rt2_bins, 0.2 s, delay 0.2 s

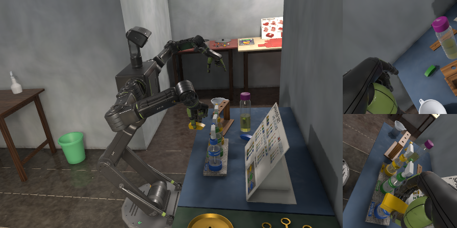R 380 -395 1076, 1 0 -100, 28 96 0, 19, tips 15 30 124, 24 64 125, 7 64 125, -10 43 56, -22 42 51. L 450 290 1113, 9 -1 -100, -97 21 -9, 64, tips 15 7 124, 15 -101 125, 6 -44 74, -10 -40 66, -22 -39 60. Base. Camera 533 -1506 1642, -21 89 -41, 98 18 -11

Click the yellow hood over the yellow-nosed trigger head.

0 140 169 130 128 126 91 244 128 128 128 128 128 128 128 128 128 128 128 128 128 128 128 128 128 128 128 128 128 85 128 128 128 128 128 128 128 128 128 128 128 128 128 128 128 128 128 128
